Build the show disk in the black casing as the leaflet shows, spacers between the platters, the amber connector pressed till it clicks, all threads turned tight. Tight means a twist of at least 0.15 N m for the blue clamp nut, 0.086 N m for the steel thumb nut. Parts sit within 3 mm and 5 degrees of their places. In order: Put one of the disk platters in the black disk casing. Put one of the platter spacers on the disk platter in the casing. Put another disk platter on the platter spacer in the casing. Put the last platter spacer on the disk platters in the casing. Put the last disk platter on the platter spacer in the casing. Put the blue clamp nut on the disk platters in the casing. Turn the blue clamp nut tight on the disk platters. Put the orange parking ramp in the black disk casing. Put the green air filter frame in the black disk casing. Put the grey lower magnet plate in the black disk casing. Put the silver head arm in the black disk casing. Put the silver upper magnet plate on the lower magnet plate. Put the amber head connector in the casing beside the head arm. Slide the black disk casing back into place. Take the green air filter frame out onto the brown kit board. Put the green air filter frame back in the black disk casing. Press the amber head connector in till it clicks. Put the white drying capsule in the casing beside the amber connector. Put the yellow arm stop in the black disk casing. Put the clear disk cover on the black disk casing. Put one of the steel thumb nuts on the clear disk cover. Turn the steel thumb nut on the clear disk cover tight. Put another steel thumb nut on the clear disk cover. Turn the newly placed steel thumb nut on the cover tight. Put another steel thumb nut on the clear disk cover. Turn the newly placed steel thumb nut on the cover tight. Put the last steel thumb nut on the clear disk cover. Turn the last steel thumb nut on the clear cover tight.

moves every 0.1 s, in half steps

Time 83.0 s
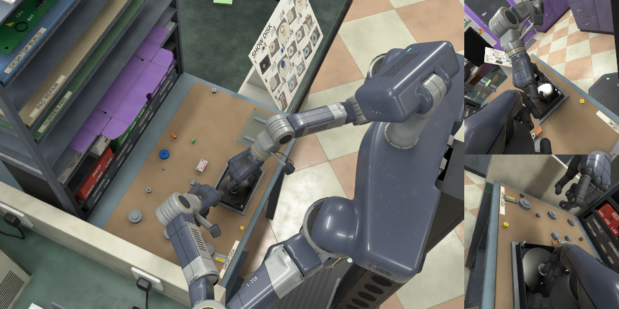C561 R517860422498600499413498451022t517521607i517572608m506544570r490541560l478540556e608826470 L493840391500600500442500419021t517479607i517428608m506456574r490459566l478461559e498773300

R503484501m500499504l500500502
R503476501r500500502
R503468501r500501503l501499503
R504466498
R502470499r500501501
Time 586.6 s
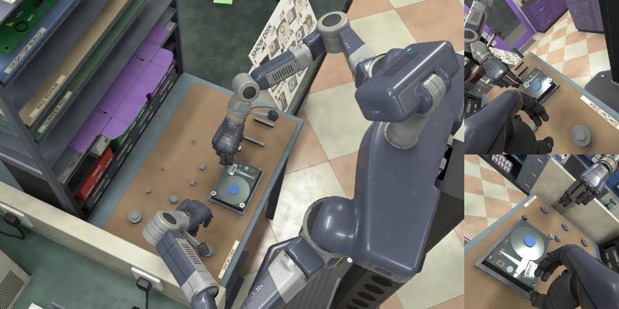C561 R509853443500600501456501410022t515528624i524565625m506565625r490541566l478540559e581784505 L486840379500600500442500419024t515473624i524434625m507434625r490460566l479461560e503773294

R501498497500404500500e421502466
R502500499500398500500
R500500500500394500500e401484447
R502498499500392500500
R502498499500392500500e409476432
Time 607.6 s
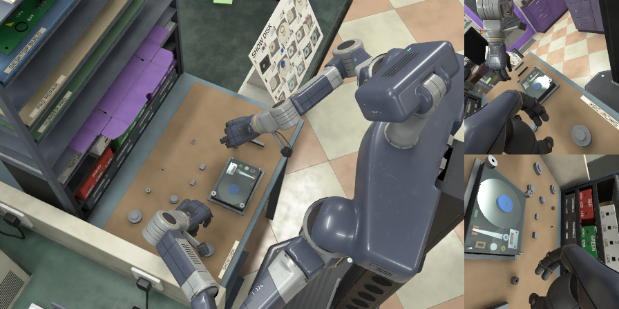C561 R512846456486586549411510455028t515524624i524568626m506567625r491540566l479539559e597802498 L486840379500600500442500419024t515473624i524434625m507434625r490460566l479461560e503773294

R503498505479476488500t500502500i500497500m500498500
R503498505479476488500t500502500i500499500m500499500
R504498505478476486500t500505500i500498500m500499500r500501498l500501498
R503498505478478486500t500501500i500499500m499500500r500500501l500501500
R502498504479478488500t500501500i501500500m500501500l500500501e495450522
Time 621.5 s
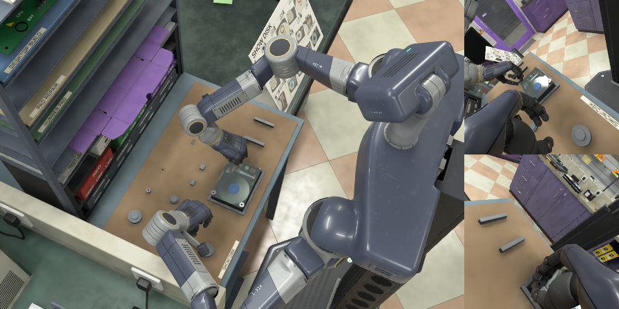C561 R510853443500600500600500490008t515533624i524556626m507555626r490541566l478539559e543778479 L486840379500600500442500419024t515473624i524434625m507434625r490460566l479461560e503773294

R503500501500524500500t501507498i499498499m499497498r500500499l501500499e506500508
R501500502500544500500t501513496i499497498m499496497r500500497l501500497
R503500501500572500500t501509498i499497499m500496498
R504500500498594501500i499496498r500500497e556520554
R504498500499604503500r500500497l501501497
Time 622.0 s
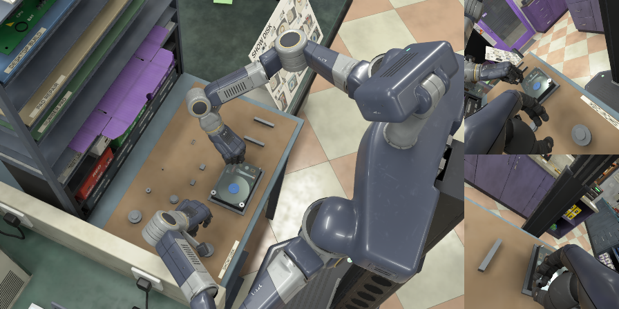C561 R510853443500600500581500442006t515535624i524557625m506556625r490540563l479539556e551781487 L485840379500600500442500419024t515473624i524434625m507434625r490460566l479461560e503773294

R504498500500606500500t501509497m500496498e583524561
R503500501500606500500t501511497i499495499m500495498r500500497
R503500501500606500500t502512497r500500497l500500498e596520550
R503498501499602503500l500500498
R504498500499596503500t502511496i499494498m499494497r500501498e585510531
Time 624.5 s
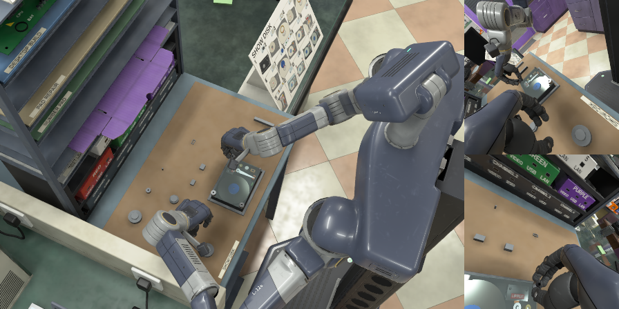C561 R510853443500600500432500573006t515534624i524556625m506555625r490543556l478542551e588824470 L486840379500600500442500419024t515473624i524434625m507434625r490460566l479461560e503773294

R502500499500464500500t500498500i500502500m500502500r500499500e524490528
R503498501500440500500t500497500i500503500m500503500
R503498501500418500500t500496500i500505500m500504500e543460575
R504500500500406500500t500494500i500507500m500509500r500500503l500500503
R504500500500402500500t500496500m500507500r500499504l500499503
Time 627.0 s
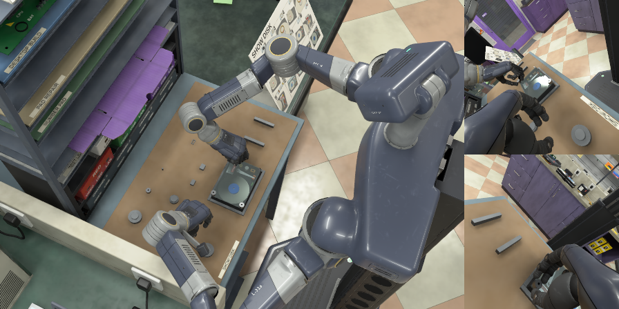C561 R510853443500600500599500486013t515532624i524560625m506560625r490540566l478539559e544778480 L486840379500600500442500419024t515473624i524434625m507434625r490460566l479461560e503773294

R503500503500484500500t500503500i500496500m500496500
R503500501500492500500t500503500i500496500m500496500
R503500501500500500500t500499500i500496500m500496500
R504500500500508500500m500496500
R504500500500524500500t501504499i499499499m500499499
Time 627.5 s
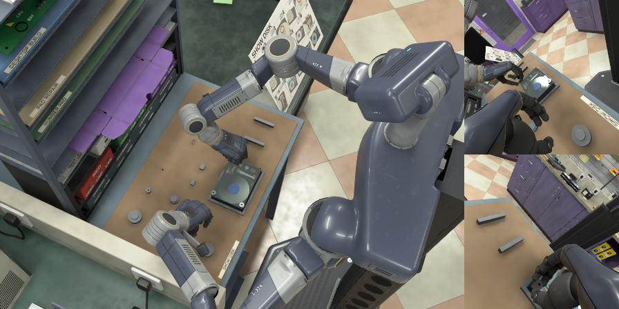C561 R510853443500600500599500489009t515532624i524556626m506556625r490540566l478539559e543778479 L486840379500600500442500419024t515473624i524434625m507434625r490460566l479461560e503773294

R502500499501544502500t501511497i499498498m500498498r500500498l501501498
R501500502501572502500t501513496i499497498m500498498r500500497e532512536
R503498501500594500500t501509498i499497499m500498499l501501497
R504498500498604501500t501507498i499496499m500497499r500500497e570524560
R504498500498606501500t501508498i499495499m500496498r500500497l500500498
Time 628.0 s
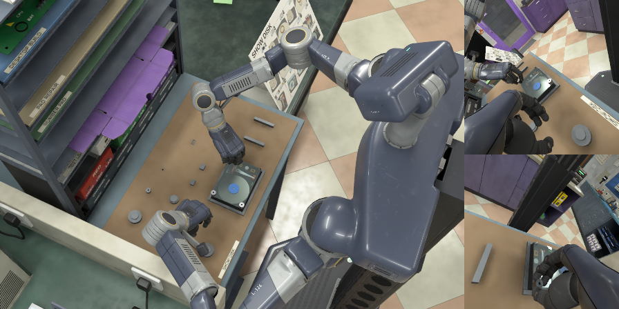C561 R509853443500600500568500426007t515535624i524557625m506557625r490540563l479540556e555782490 L485840379500600500442500419024t515473624i524434625m507434625r490460566l479461560e503773294

R504498500500606500500l500500498e590524556
R504498500500604500500t501510497m500496498r500500497l500500498
R503500501500600500500t502512496i499495498m500495498l500501498e594516540
R503500501499596503500r500501497l500501498
R502498499501590502500i498494498l500501498e572498526
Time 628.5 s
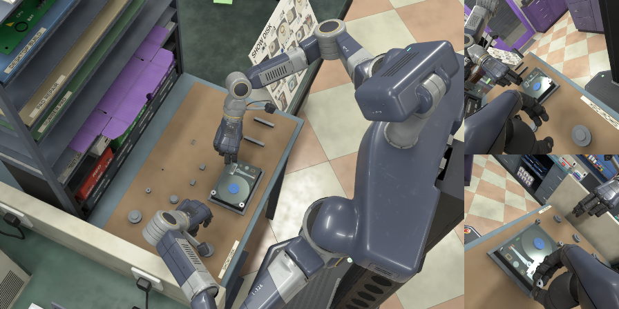C561 R510853443500600500469500405006t515536624i524556625m506557625r490541558l479541553e580788503 L486840379500600500442500419024t515473624i524434625m507434625r490460566l479461560e503773294

R502498499500584500500l500501498
R502500499500576500500m499494498r499501498
R502500499500570500500
R504498498500566500500
R504500498498566501500
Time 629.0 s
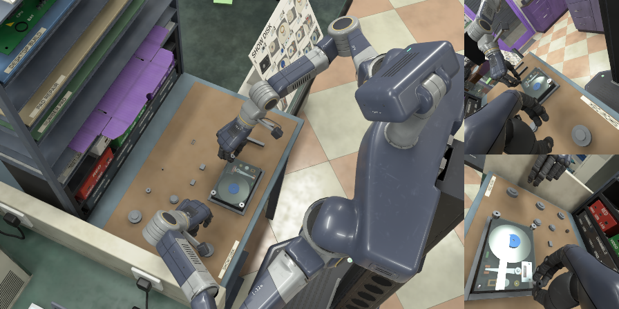C561 R510853443500600500416500446005t515536624i523556625m506556625r490542556l478542551e591787506 L486840379500600500442500419024t515473624i524434625m507434625r490460566l479461560e503773294

R502500499500568500500
R502498499500572500500
R502498499500582500500
R500500500502592499500
R500500500502596499500e475584412
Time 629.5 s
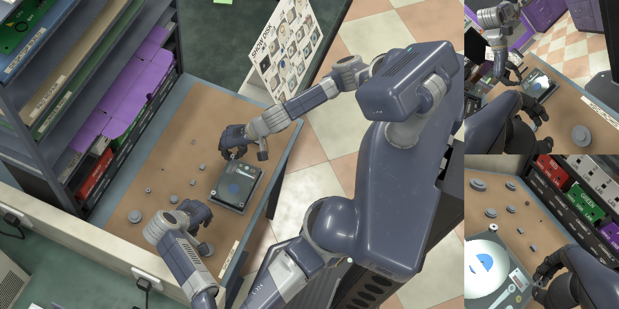C561 R510853443500600499402500520006t515535624i523556625m506555625r490542556l478542551e597811491 L486840379500600500442500419024t515473624i524434625m507434625r490460566l479461560e503773294

R500498500502594499500
R503500501502590499500e449550418
R503500501502582499500
R504500500502552499500
R504500500501520497500
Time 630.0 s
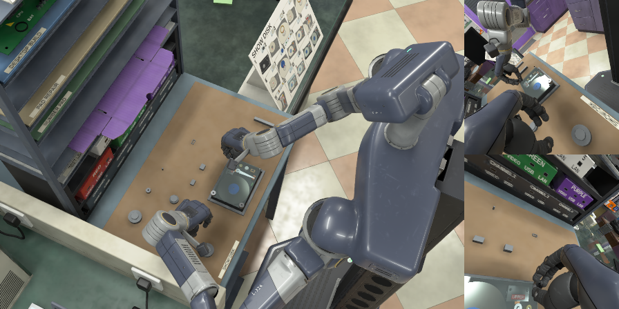C561 R510853443499600500434499575006t514535624i523556625m506555625r490542556l478542551e587823472 L486840379500600500442500419024t515473624i524434625m507434625r490460566l479461560e503773294

R505500502501504497500
hold
Rt501510497i500496498m500497498r500501500
R503500501500496500500t500504499i500498499m500499499
R503500501500488500500t500499500i500501500m500501500r500499500
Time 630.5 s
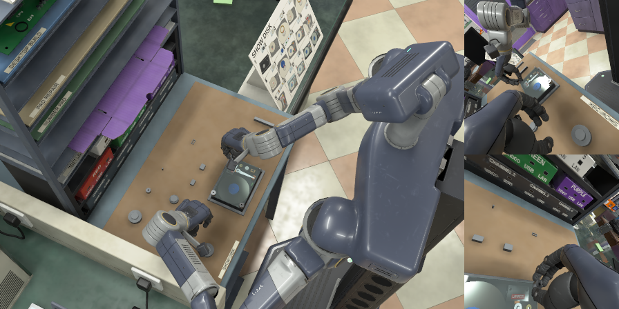C561 R510853443500600500434500575006t515535624i524556625m506556625r490542556l478542551e586823471 L486840379500600500442500419024t515473624i524434625m507434625r490460566l479461560e503773294

R503498501500478500500t500498500i499502500m500502500r500499500
R503498501500466500500t500497500i500503500m500503500e520488528
R503500501500444500500t500496500i500504500m500504500
R502500499500420500500t500495500i500507500m500507500r500499502l500500502e542458573
R504500500500406500500t500497500m500506500r500499506l501498505
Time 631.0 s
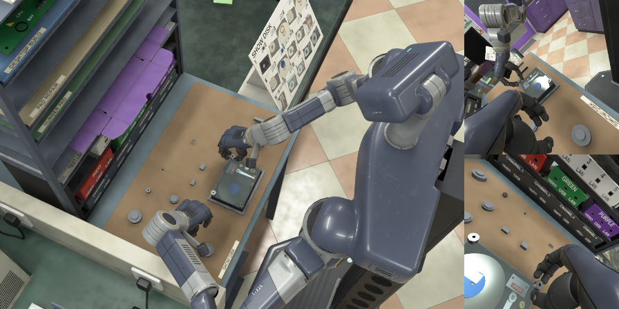C561 R509853443500600501408500539016t515530624i524561625m506561625r490541557l478542552e594818482 L486840379500600500442500419024t515473624i524434625m507434625r490460566l479461560e503773294

R505500502500402500500l500499503
R504498500497408499500l501497504e504406586
R502498499497420499500m501501500r500500502l501498503
R500498500498430501500r500500502l501499504
R502498499498434501500r500500502l500500502
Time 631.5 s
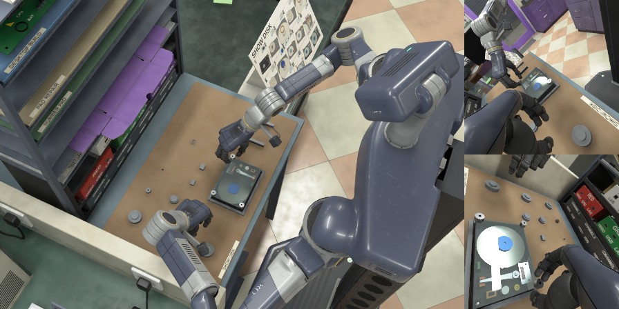C561 R510854443500600501408501460022t515528624i523565625m506565625r490540563l479538558e594794503 L486840379500600500442500419024t515473624i524434625m507434625r490460566l479461560e503773294

R502498499498434501500r500500502
R500498500500434500500r500500502l500500501
R498498501500432500500
R499498498498428501500
R501498497498420501500
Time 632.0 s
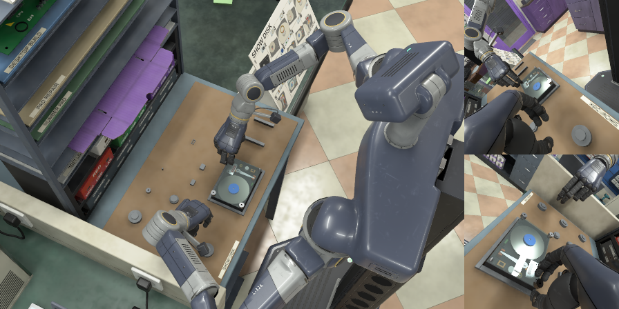C561 R510854443500600501457501410022t515528624i523565625m507565625r490540566l479539560e584783506 L486840379500600500442500419024t515473624i524434625m507434625r490460566l479461560e503773294

R501498497500412500500
R501498497500404500500e419502467
R501498497499398498500
R502498499500394500500e400482449
R502500499500392500500
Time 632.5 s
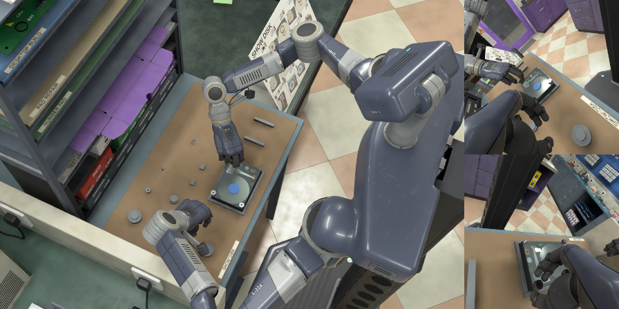C561 R510853443500600500539500408022t515528624i523565625m507565625r490540566l479539560e563783496 L486840379500600500442500419024t515473624i524434625m507434625r490460566l479461560e503773294

R502500499500392500500
R503498501502394499500t500502500i500499500m500498500e421476433
R503498501503408501500t500504500i500496500m500496500
R503500501501426502500
R503500501500448500500t500504500i500496500m500496500e469486466
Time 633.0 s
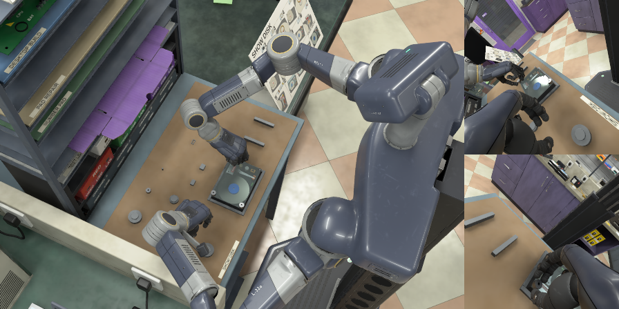C561 R510853443500600499597500474016t515531624i523562625m507562625r490540566l479539560e545778481 L486840379500600500442500419024t515473624i524434625m507434625r490460566l479461560e503773294

R503500503502466499500t500503500i500496500m500496500
R503500501503480501500t500503500i500496500m500496500
R503500501501490502500t500499500i500496500m500496500
R503498501500500500500i500496500m500496500
R503498501500508500500i500501500m500496500
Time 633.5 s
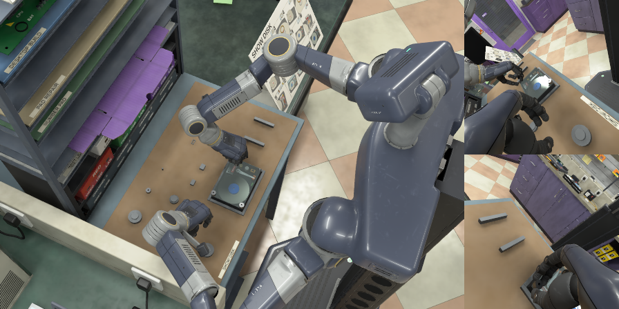C561 R510853443500600500600500490010t515532624i524557626m507556625r490540566l479539560e542776479 L486840379500600500442500419024t515473624i524434625m507434625r490460566l479461560e503773294

R503500501500522500500t501504499i500499499m500499499
R503500501500538500500t501509498i499497498m499498498r500500498l500501498
R503500501500566500500t501508498r500500497l501500497e531512534
R503500501499592503500t501506499i500497500l501500497
R503498503499604503500t501506498i500497499r500500497l501501497e569522563
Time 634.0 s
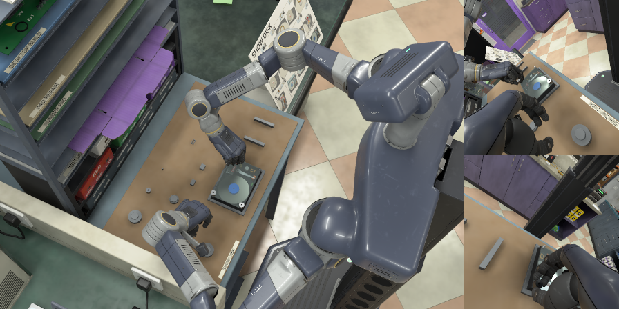C561 R510853443499600501577501436007t514534624i524557625m506556624r490540563l479539557e550780487 L485840379500600500442500419024t515473624i524434625m507434625r490460566l479461560e503773294

R505498502498608501500t501507498i499496499m500497499r500500497l501500497
R504500500500608500500t502509497i499495498l500500498e589522558
R503498501500608500500t503510497m500496498r500500497l500500498
R503498501498604501500t503511497i499494498m500495498l500500498e593512545
R504500500498598501500r500501497l500501498
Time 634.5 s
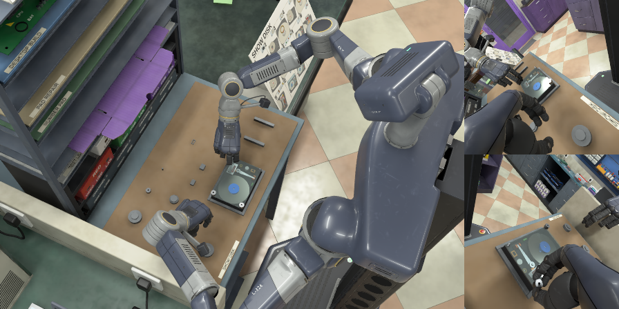C561 R510853443500600500487500401006t514535624i524557625m506556624r490540559l479539553e574785502 L486840379500600500442500419024t515473624i524434625m507434625r490460566l479461560e503773294

R504498500500592500500l500501498e568492528
R504500498501584502500
R504500498501576502500i498493498m500496498r500501499l500501499
R504500498500570500500e531506505
R504500498500566500500e536540492
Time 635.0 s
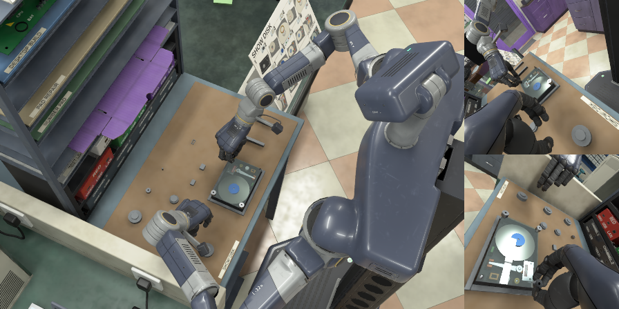C561 R510854443500600500427501432006t515535624i524557625m506555624r490541557l478541551e588783507 L486840379500600500442500419024t515473624i524434625m507434625r490460566l479461560e503773294

R504498498500564500500r499501499l500501499
R503500497500564500500
R503500497500568500500
R501498497500580500500
R501500497502590499500
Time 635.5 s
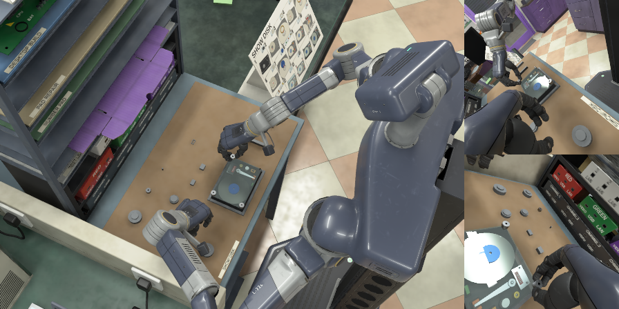C561 R510853443500600499400500491006t514535624i524557625m506555624r490542556l478542551e597804497 L486840379500600500442500419024t515473624i524434625m507434625r490460566l479461560e503773294

R502500499502596499500
R502498499502596499500e461572410
R502500499502592499500
R504500498502584499500e444536427
R506500499502556499500t502512496m500497499r500501500
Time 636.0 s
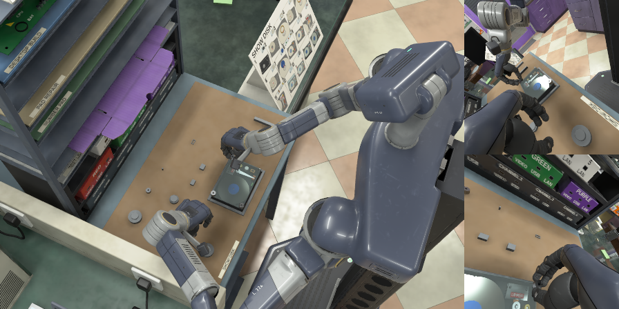C561 R510853443499600499432500573006t514534624i524556625m506555624r490542556l478542551e588822474 L486840379500600500442500419024t515473624i524434625m507434625r490460566l479461560e503773294

hold
R504500500
Rt502507498i499495498m500499499
Rt502506498i499496498
R503500501502496499500t501502499i499498499m500499499
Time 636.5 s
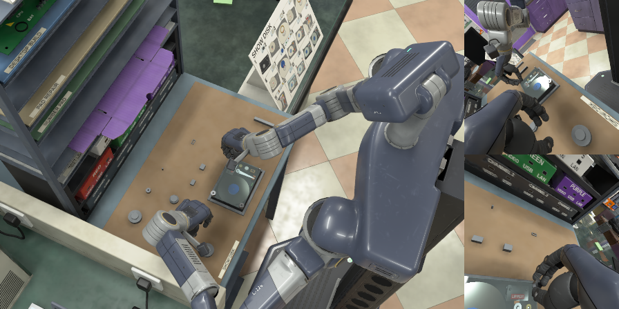C561 R510853443499600500435500576007t514535624i524557625m506556625r490543556l478542551e586823472 L486840379500600500442500419024t515473624i524434625m507434625r490460566l479461560e503773294

R502498499502490499500t500499500i499500500m500500501
R502498499500480500500t500498500i500501500m500502500
R503500501498468501500t500497500i500503500m500503500
R503500501500444500500t500496500i500504500m500504500e534480546
R503498501500422500500t500496500i500507500m500507500r500498503l500499503
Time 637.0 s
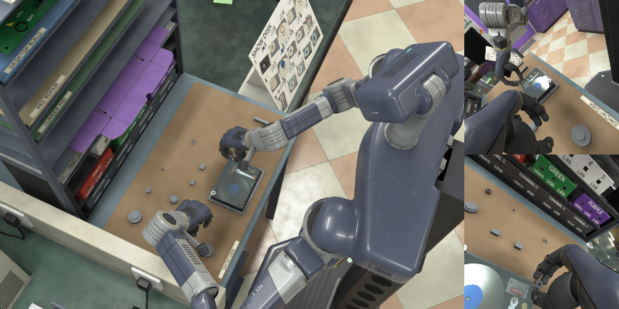C561 R509853443500600500416499555014t514531624i523560625m506559625r490543556l478542551e591820478 L486840379500600500442500419024t515473624i524434625m507434625r490460566l479461560e503773294

R503498501499408498500i500505500r500497504e538438588
R503500501499402498500t501499500m500504500r500498506l501498506
R503500501498408501500l501499503e509406586
R504498500498418501500
R503498501498428501500r500500502l500500502
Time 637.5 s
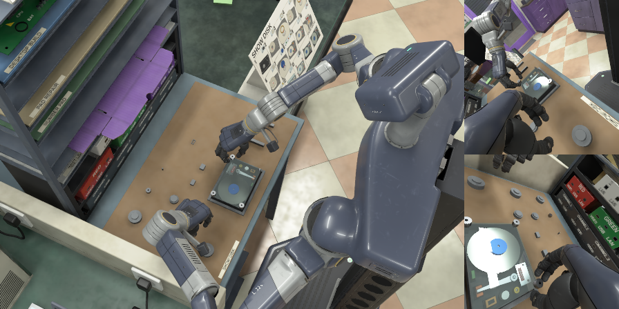C561 R510854443500600501404501473022t515529624i523566625m506565625r490540562l478540556e595799500 L486840379500600500442500419024t515473624i524434625m507434625r490460566l479461560e503773294

R502498499498434501500r500500502
R502498499500436500500r500500502
R500498500500436500500r500500502l500500502e458444515
R498498501497434499500r500500502
R499498498497428499500l501500501
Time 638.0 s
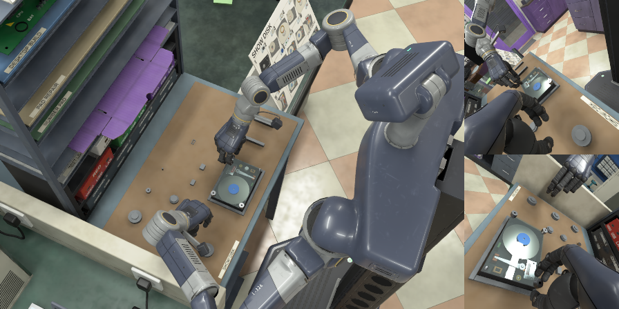C561 R510854443501600501443501418021t515529624i523565625m506565625r490540566l478540559e586782507 L486840379500600500442500419024t515473624i524434625m507434625r490460566l479461560e503773294

R501498497498420501500l501499501
R502498499500412500500
R502498499500404500500e421502468
R501500497500398500500
R501500497500394500500e402484450
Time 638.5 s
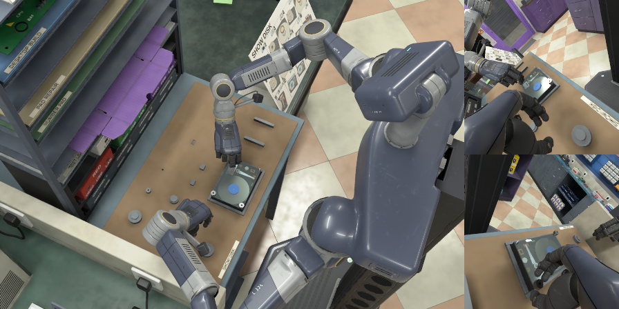C561 R510854443500600500527500404021t515529624i523565625m506565625r490540566l479539560e569784499 L486840379500600500442500419024t515473624i524434625m507434625r490460566l479461560e503773294

R502498499500392500500
R503498501501392502500e409476436
R503498501501392502500i500499500m500499500
R503498501502406499500t500504500i500495500m500496500e434478438
R503500501502424499500
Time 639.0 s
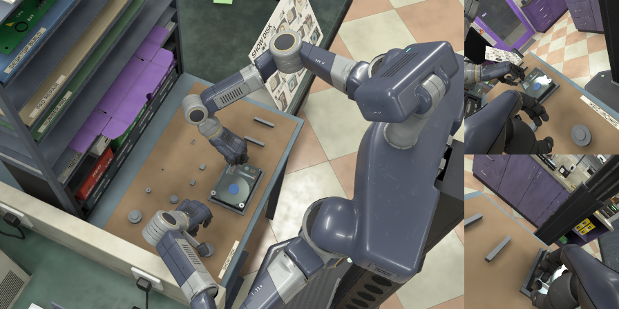C561 R510853443500600499592500460020t515529624i523564625m506564625r490540566l479539560e547778483 L486840379500600500442500419024t515473624i524434625m507434625r490460566l479461560e503773294

R501500502503446501500i500495500m500496500
R503500501501466502500t500503500i500495500m500496500
R503500501500480500500i500495500m500496500
R503500501500488500500t500503500i500495500m500496500
R503500501500498500500t500498500i500500499m500496500
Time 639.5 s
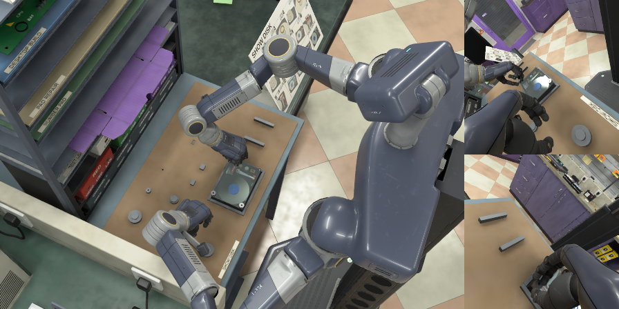C561 R510853443500600500600500491009t515533624i524558626m506557625r490540566l479539560e542777478 L486840379500600500442500419024t515473624i524434625m507434625r490460566l479461560e503773294

R503500501500506500500i500500499m500495500
R503500501501520502500t500504499i499496499m500499499e503498507
R503498501501536502500t501509498i499493499m500498498r500500497l500500498
R502498504500560500500t501511497i499493498m500497497l501500497
R503500503500584500500t501508498i499494498m500496498r500500497e546516547
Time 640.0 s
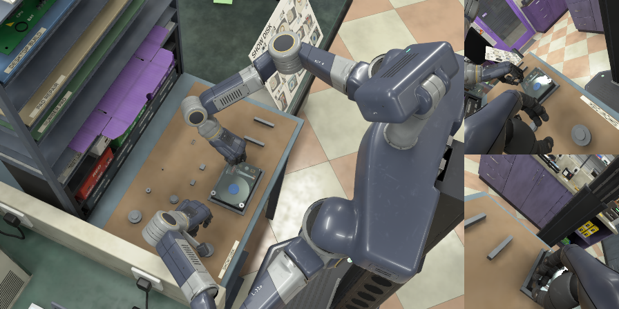C561 R510853443500600500590500456007t514534624i524556625m506556624r490540564l479539558e546778483 L486840379500600500442500419024t515473624i524434625m507434625r490460566l479461560e503773294

R503500501500596500500t502508498r500500497l501501497
R503498501498600501500t503509497r500500497e572522559
R503498501498600501500t503510497i499494498m499495498l500500498
R503498501500600500500t503511497r500500497l500500498e588520552
R503500501501598502500i498493498l500500498e587512546
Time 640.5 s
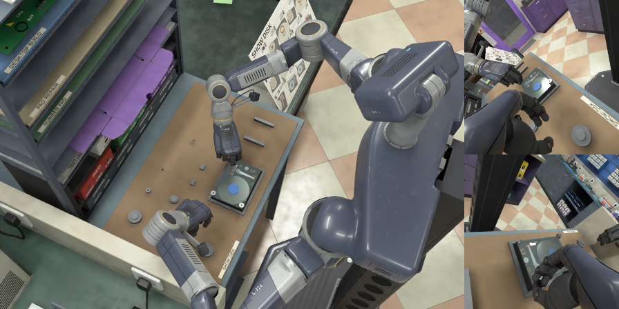C561 R509853443501600501517501401005t514535623i525555625m506556625r490540560l479540554e566784498 L486840379500600500442500419024t515473624i524434625m507434625r490460566l479461560e503773294

R504500500499594503500t504510497m500495498r500501497l500501498
R504498500498590501500i498493497l500501498e573502530
R503498501500584500500r500501498
R503500501501576502500
R502500499501570502500m500496498r500501499l500501499e525474517
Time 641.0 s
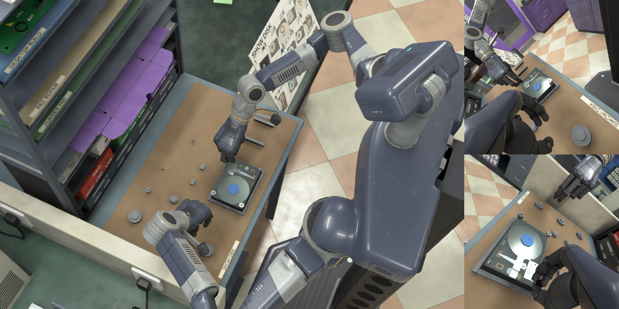C561 R510854443500600501441500419005t515535624i524555625m506555625r490541557l478541552e584783506 L486840379500600500442500419024t515473624i524434625m507434625r490460566l479461560e503773294

R504498498500564500500
R504500498500560500500
R504500498498558501500i498492497r499501499
R504498498498556501500
R504498498500560500500
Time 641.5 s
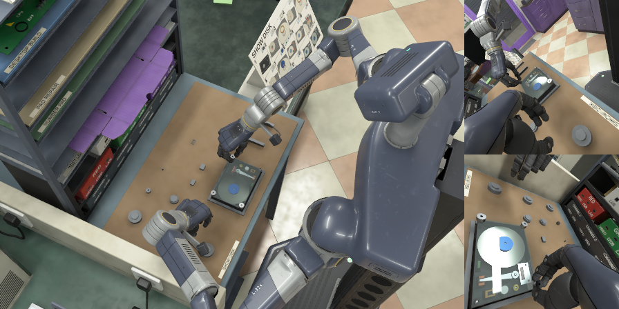C561 R510853443500600500407500462005t515535624i524555625m506555624r490542556l478542551e591787506 L486840379500600500442500419024t515473624i524434625m507434625r490460566l479461560e503773294

R502500499502566499500
R500498500502576499500
R500498500500586500500
R502500499500590500500
R502498499502590499500e460568417
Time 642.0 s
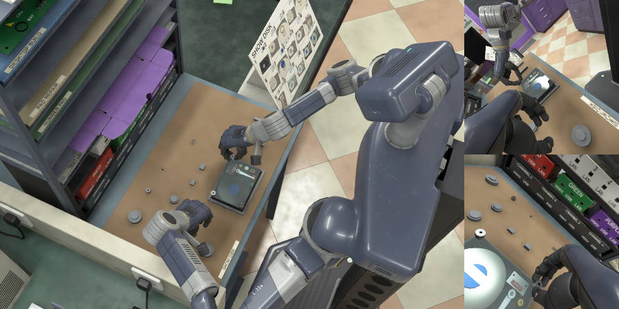C561 R509853443499600499407500537005t514535624i524554625m506555624r489542556l478542551e594813488 L486840379500600500442500419024t515473624i524434625m507434625r490460566l479461560e503773294

R502498499502584499500
R503500501502578499500t504512497m500497499r500501500e448536429
R504500500501556497500
R504500500501524497500
hold
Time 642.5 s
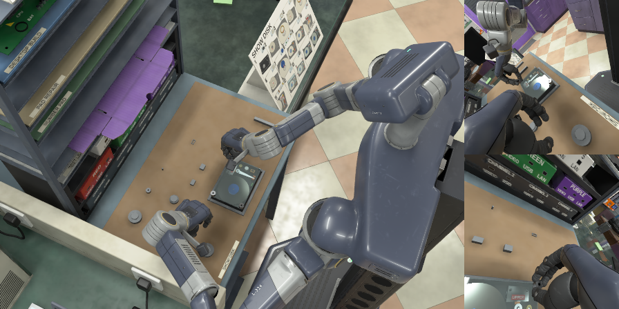C561 R509853443499600500435500576005t514535624i524554625m506555625r490543556l478542551e584821474 L486840379500600500442500419024t515473624i524434625m507434625r490460566l479461560e503773294

hold
R504500500500494500500t504510497i498494498
R504500500500488500500t502505499i499497499m500499500
R504498500500478500500t500499500i500500499m500501500
R503498501500464500500t499498500i500501500m500502500
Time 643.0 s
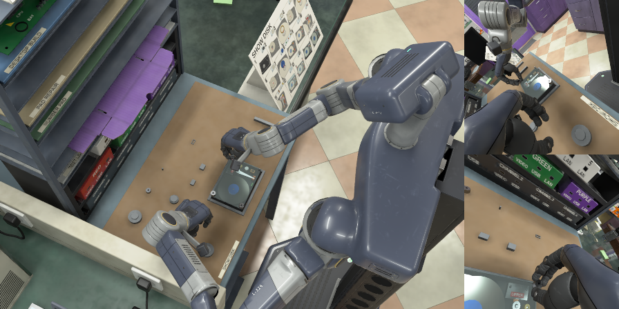C561 R510853443500600500426500567007t515534624i525556625m506556625r490543556l478542551e586821476 L486840379500600500442500419024t515473624i524434625m507434625r490460566l479461560e503773294

R503500501500440500500t500497500i500502500m500503500e532470556
R502500499500416500500t500496500i500503500m500504500
R504500500499404498500t500494500i500508500m500508500r500499502l500499501e538428588
R504498500499402498500t500496500r500498506l500499503
R504498500498410501500t500499500i499505500r500499504e503400578
